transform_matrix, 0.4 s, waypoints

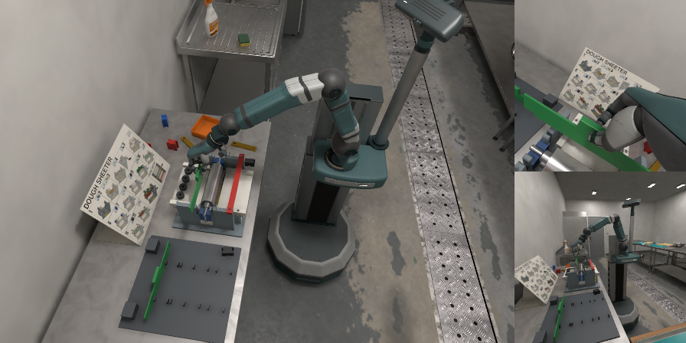R 291 -550 279, 28 0 -96, 0 -100 0, 0, tips 15 37 124, 16 58 126, 7 45 63. Base. Camera 1012 -249 1305, -59 -7 -80, -14 99 2
matrix: 0.961 0.001 0.277 0.291 0.002 -1.000 -0.003 -0.550 0.277 0.003 -0.961 0.279; gripper: 0.000; thumb: 0.015 0.037 0.124; index: 0.016 0.058 0.126; middle: 0.007 0.045 0.063
base: 0.000 0.000 0.000

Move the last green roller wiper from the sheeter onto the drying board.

matrix: 0.961 0.002 0.277 0.291 0.003 -1.000 -0.002 -0.550 0.277 0.003 -0.961 0.278; gripper: 0.001; thumb: 0.016 0.049 0.120; index: 0.017 0.046 0.121
base: 0.102 0.000 0.000
